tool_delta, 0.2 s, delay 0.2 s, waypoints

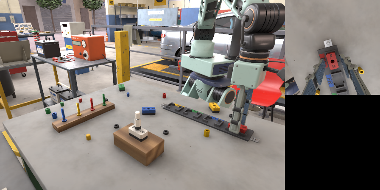R 282 282 453, 1 100 0, -68 0 -73, 46. Base. Camera 1201, 0 39 92, 100 1 0

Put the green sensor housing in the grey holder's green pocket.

R500500485501501500499
